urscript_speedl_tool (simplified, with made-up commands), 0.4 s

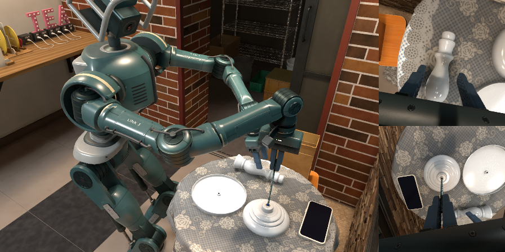R 245 579 683, 0 100 -1, -90 0 43, 5. L 268 733 893, 27 95 -16, -51 0 -86, 58. Base. Camera 1562, -1 54 84, 100 1 0

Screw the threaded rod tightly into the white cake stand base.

right: speedl(in_tool([0.001, 0.000, 0.000, 0.01, 0.00, -2.09]), a=5)
right: rq_move(221)
left: speedl(in_tool([0.000, 0.000, 0.000, 0.00, 0.00, 0.00]), a=5)
left: rq_move(121)
set_base([0.000, 0.000, 0.000])
